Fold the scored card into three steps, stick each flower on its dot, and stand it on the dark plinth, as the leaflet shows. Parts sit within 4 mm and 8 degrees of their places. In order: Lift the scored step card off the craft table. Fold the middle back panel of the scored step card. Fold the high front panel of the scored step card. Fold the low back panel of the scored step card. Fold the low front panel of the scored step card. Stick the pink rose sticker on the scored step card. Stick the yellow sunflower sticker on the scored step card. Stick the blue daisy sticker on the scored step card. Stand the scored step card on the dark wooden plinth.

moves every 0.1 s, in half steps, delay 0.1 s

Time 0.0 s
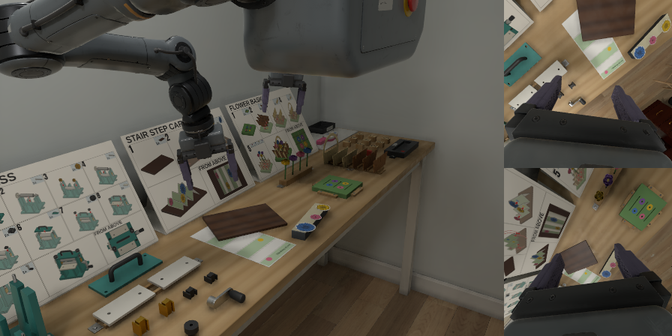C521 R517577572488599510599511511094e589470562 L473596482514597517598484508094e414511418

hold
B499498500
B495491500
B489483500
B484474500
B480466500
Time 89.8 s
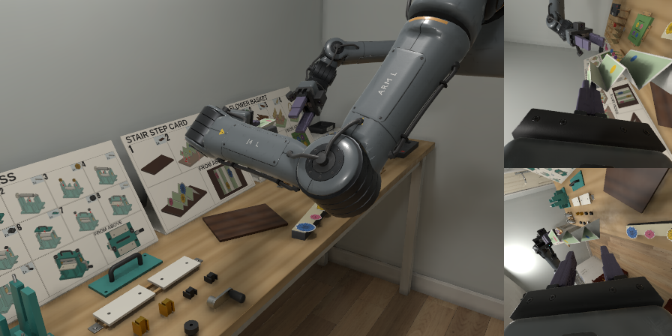C521 R527582543458554427535584542046e630536592 L497572509531511595489599492000e528557391

R517584471562462514500 L490568443496482514500
R518584473560458513500 L490568443496482514500
R520584474558454508500 L490562448496482514500
R518582475555452505500 L492554453497484512500
R518580475554450502500 L494540464497488507500
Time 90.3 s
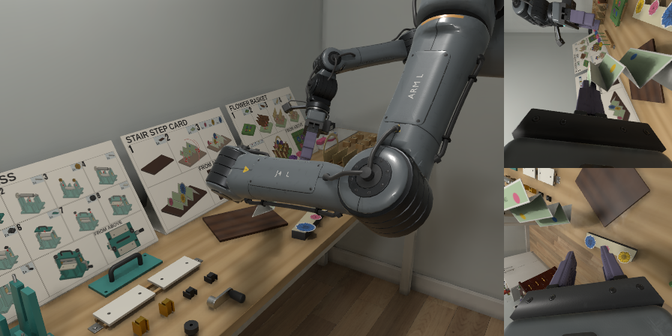C521 R532606536474585454498547588046e621534590 L495590494512517598478596486000e540558377

R521580477552446497500 L496524481498494504500
R519578478549444493500 L497510492499496502500
R517578477544446489500 L499504497
R518576479538452488500
R514572484528462491500
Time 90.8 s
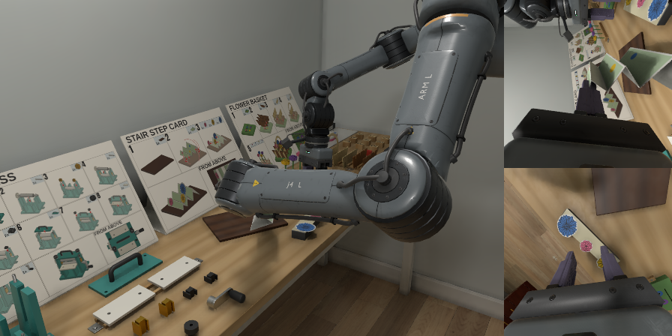C521 R537628529494599488451508587046e600534577 L494594490507519598476596483000e544558374

R509564491518474493500
R504554495511488496500
R502540496
R503524499
R499510502500500500500
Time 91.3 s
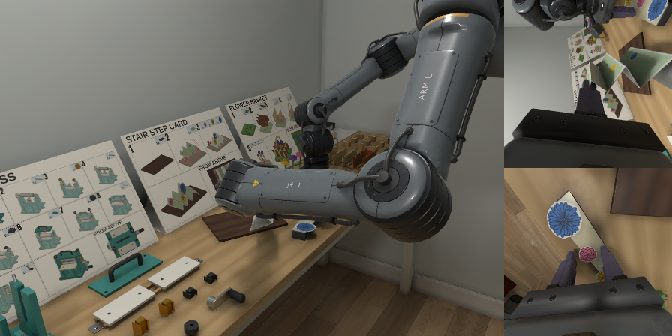C521 R539643527500600500438500578046e592538565 L494594490507519598476596483000e544558374

R500504500
hold
hold
R501500498500500500484
hold
R500498500
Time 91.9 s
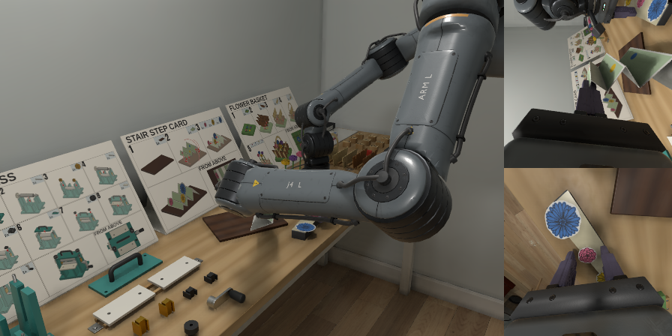C521 R539643527500600501438499578046e592539564 L494594490507519598476596483000e544558374

hold
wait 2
R499500502500500500495
hold
hold
R499492502
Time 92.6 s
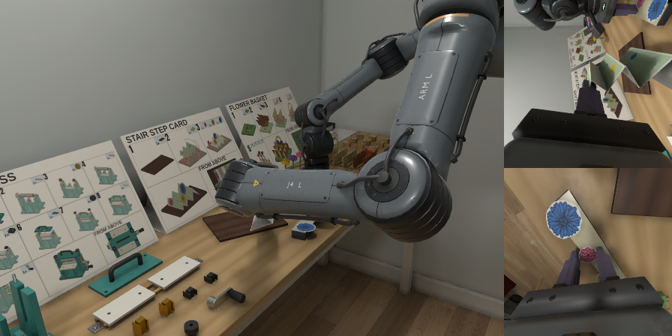C521 R539643527500600500437500578033e592539564 L494594490507519598476596483000e544558374

R499482502
R499470502500502500500
R500462504499504502500
R502454510497510503500 L503500503
R507452514496516505500 L509500509
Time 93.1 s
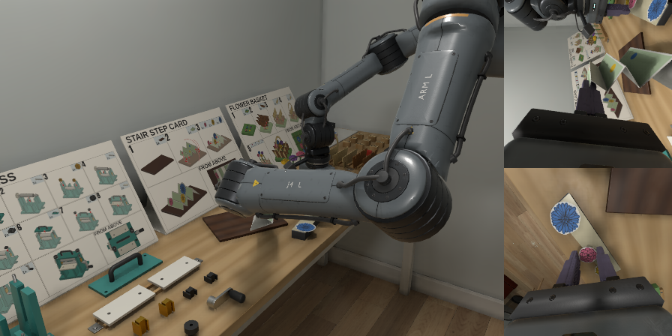C521 R539636528499600500439499580033e592536568 L494594490507519598476596483000e544558374

R506452520495522506500 L515500515
R507452523493524506500 L520500520
R507450523493524506500 L528498526
R507450523492524508500 L535500531
R507452523490526507500 L542500538
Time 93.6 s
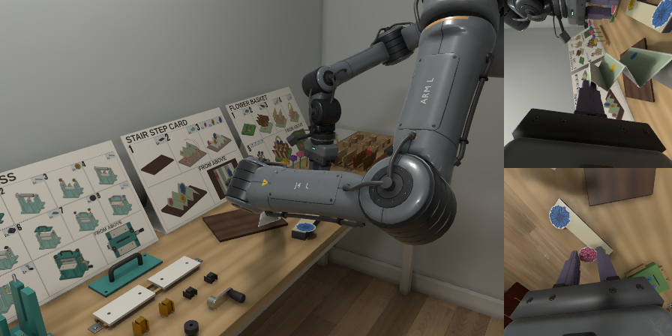C521 R541622534492600495458501591033e600532579 L500594496507519598476596483000e547560375

R507452525491526505500 L548500545
R507452525491524505500 L555500553
R507452523491524505500e534474532 L564502559e521522522
R509450524491524505500e531462534 L571500567e525524528
R507450525491524505500e535470531 L574498570
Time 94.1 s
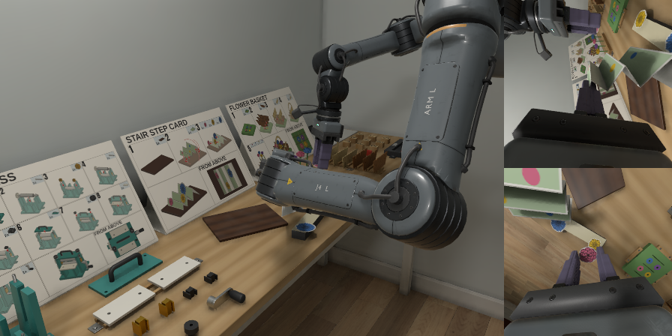C521 R543608540485598490481507598033e610527589 L515595510507519598476596483000e552565381

R507452525489524504500e538478528 L577500573
R507454523489524504500 L576502571
R504460519489522504500 L561500555
R500472515492518503500 L542498538
R494492508495512502500 L521500518
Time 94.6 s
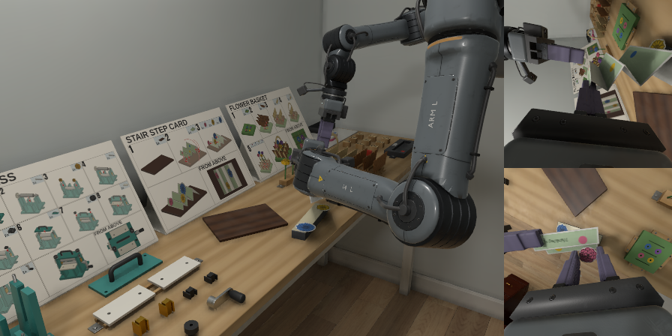C521 R545596547478596485502516599033e620520596 L534595528507519598476596483000e561573391

R490508502497506501500 L506500505
R490514498
R495512498
R498508499
hold
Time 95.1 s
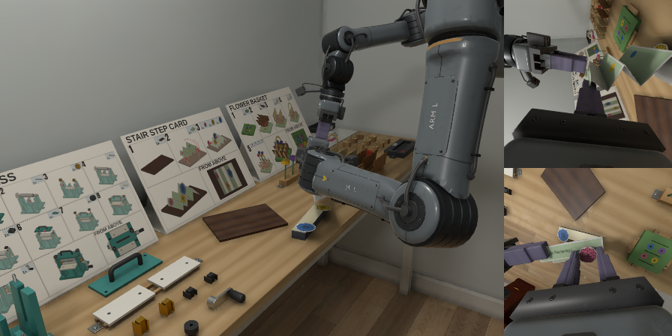C521 R543597547476596484506518598033e621521596 L536595529507519598476596483000e563574393

hold
hold
R496500500
R491502500499500502500
R489504500
R491506500
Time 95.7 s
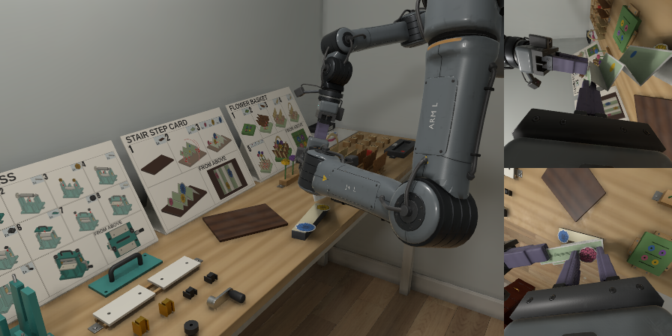C521 R541598547476596484506518598033e620521596 L536595529507519598476596483000e563574393

R494506499
R496504498
hold
hold
R500502500498500499510
R500502500498500499504
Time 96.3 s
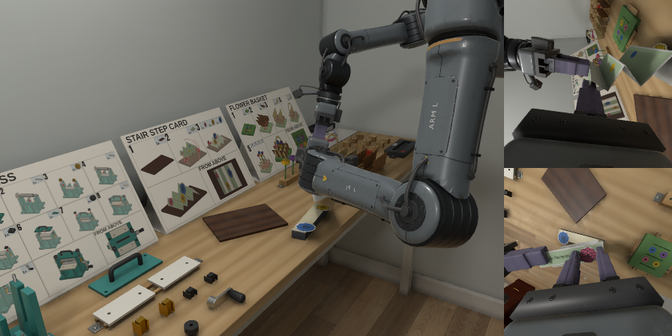C521 R540599547476596484506518598033e619522595 L536595529507519598476595483000e563574393

hold
hold
L500498500
hold
hold
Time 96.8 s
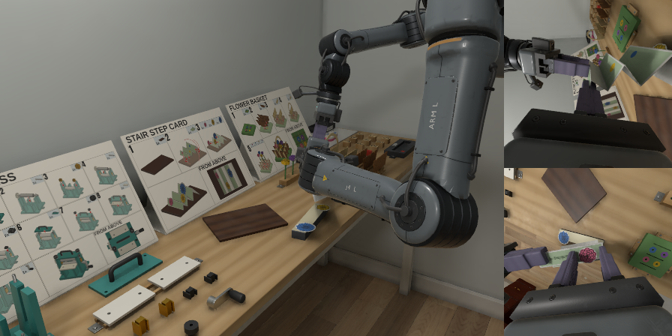C521 R540599547476595483506519598037e620522595 L536595529507519598476596483000e563574393

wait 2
R499498502
R501494503
R501492503
R502492501
R502496510
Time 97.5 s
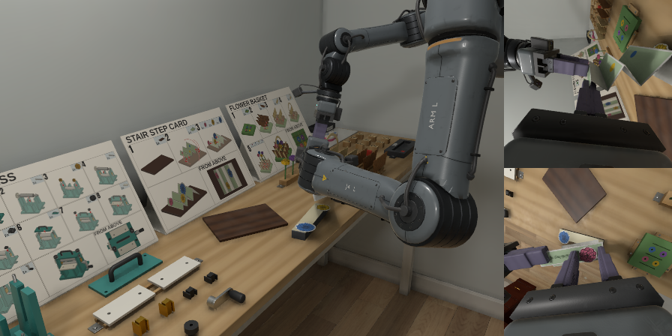C521 R540598547476596483506519598037e620522595 L536594529507519598476596483000e563574393

R501502518
R500504524
R500506524
R499508517
R497510507
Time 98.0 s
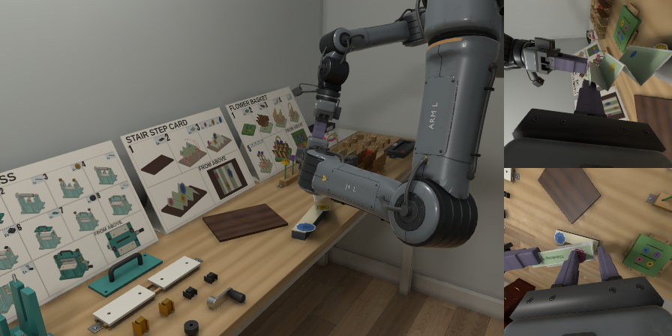C521 R541598552476596483506519598037e622521596 L536594529507519598476596483000e563574393

R497510501
R498508499
R500506500
hold
R500504500
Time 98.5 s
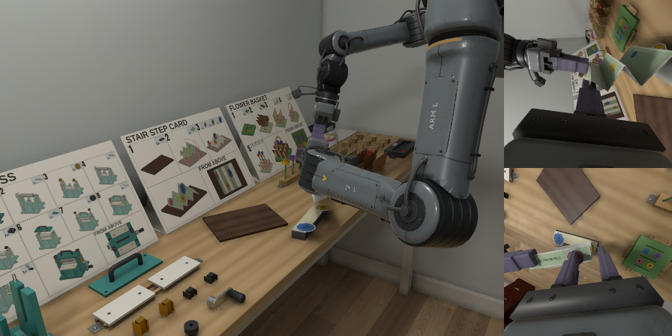C521 R540600553476595482506520598037e622522596 L535595529507520598476595482000e563574393

hold
R500502500
R502498501
R505492502
R514482504
R521474503
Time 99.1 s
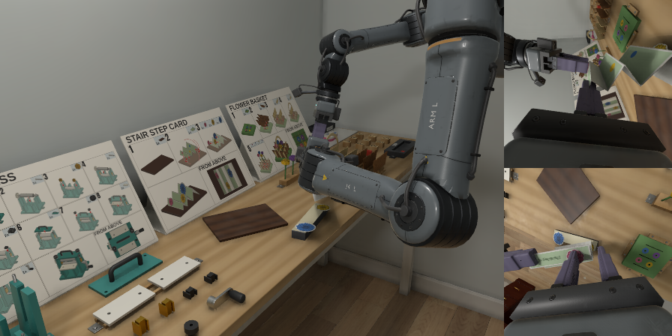C521 R541599553476596483506519598037e622521596 L536594529507519598476596483000e563574393

R523474502
R523480503
R514488502
hold
hold
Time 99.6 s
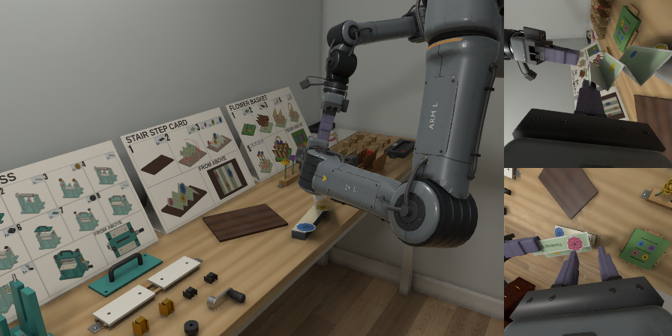C521 R546593554476596483506519598037e627519599 L536594529507519598476596483000e563574393

hold
R495494498493502501471 L494492499501504498500
R488486497484502502500 L485480500502508496500
R481474498473502501500 L473466501503510493500
R477462497463502503500 L468458499502514490500
R476454500458502505500 L461452498503516488500
